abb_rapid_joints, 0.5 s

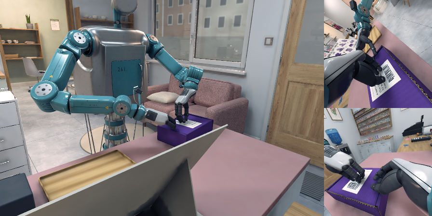R joints 38 45 -54 104 53 -24 64, 504 -82 889, 0 82 -57, 100 1 1, 11, tips 16 34 124, 21 60 126, 4 59 125. L joints 54 18 -51 88 63 -71 -43, 509 12 885, 18 0 -98, -2 100 -1, 16, tips 15 -32 125, 21 -65 126, 4 -62 125. Torso joints 306. Base. Camera 1009 -732 1223, -62 72 -31, 76 65 2
T_ROB_R: MoveAbsJ [37.6,45.5,-54.2,104.5,53.1,-23.9,64.2], vmax, fine, tool0;
T_ROB_R: g_MoveTo 10.7;
T_ROB_R: Set_thumb [15.7,34.0,124.0];
T_ROB_R: Set_index [21.5,60.1,125.6];
T_ROB_R: Set_middle [3.7,59.3,124.8];
T_ROB_L: MoveAbsJ [54.4,17.7,-50.9,88.4,63.3,-71.4,-42.9], vmax, fine, tool0;
T_ROB_L: g_MoveTo 16.4;
T_ROB_L: Set_thumb [14.8,-32.2,124.8];
T_ROB_L: Set_index [21.3,-65.1,125.9];
T_ROB_L: Set_middle [3.9,-61.9,125.3];
Set_torso [306.0];
Set_base [0.0,0.0,0.0];

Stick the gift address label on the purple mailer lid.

T_ROB_R: MoveAbsJ [37.6,45.4,-54.3,104.2,53.1,-24.3,64.2], vmax, fine, tool0;
T_ROB_R: g_MoveTo 11.8;
T_ROB_R: Set_thumb [15.7,33.7,123.9];
T_ROB_R: Set_index [21.5,60.6,125.7];
T_ROB_R: Set_middle [3.7,62.3,126.8];
T_ROB_L: MoveAbsJ [51.1,20.2,-51.8,96.3,60.9,-72.3,-38.1], vmax, fine, tool0;
T_ROB_L: g_MoveTo 14.3;
T_ROB_L: Set_thumb [14.7,-32.3,124.8];
T_ROB_L: Set_index [21.4,-61.0,125.7];
T_ROB_L: Set_middle [3.9,-61.2,125.7];
Set_base [0.0,-0.2,0.0];
